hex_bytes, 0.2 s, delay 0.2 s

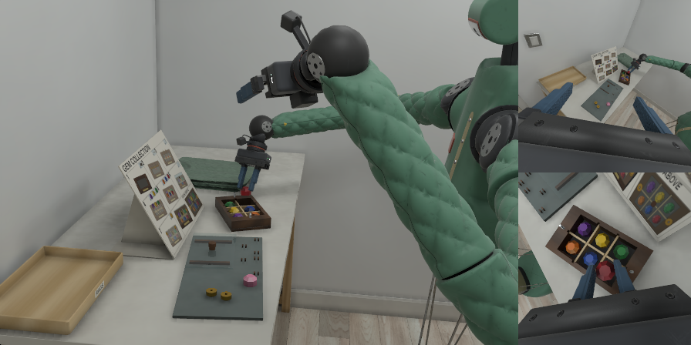R -24 669 1932, -23 87 -44, -88 0 47, 33. L 31 190 1048, -41 41 81, 89 -2 46, 110. Base. Camera 758, 1 30 95, 100 -3 0

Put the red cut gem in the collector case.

7C280F85C800800800CAA800800800800800800000800800800
